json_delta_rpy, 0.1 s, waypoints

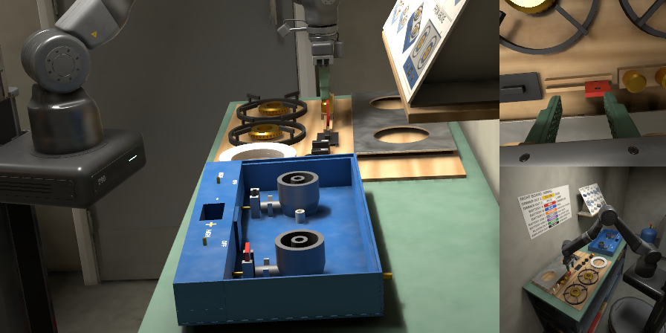R 505 393 915, 0 -1 -100, -25 97 -1, 47. Base. Camera 1037 -1394 1416, -36 87 -34, 93 35 -8

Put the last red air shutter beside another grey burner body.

{"arm": {"position": {"x": -2.2, "y": 20.4, "z": -6.1}, "rotation": {"roll": 0.3, "pitch": 0.0, "yaw": 0.0}}, "base": {"forward": 0.0, "left": 0.2, "turn_left": 0.0}}
